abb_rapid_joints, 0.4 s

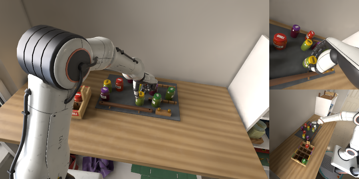R joints 21 18 110 -30 19 29, 646 -231 97, 0 1 -100, 84 -54 0, 38, tips 21 35 177, 33 93 179, 9 94 179, -14 57 94, -31 56 85. Torso joints 521. Base. Camera -43 -206 743, 74 2 -67, 9 -99 7
MoveAbsJ [21.1,18.4,110.3,-29.7,18.7,29.1], vmax, fine, tool0;
g_MoveTo 37.8;
Set_thumb [21.5,34.5,177.0];
Set_index [33.5,93.0,178.5];
Set_middle [9.0,94.3,178.7];
Set_ring [-14.0,57.1,93.5];
Set_little [-30.6,55.6,84.6];
Set_torso [521.3];
Set_base [0.0,0.0,0.0];

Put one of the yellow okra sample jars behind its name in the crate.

MoveAbsJ [21.1,18.4,110.4,-29.7,18.7,29.2], vmax, fine, tool0;
g_MoveTo 20.2;
Set_thumb [23.3,55.3,172.0];
Set_index [32.8,83.8,175.7];
Set_middle [9.0,84.4,174.9];
Set_ring [-14.0,57.1,89.5];
Set_little [-29.6,56.6,80.6];
Set_base [-0.1,0.0,0.0];
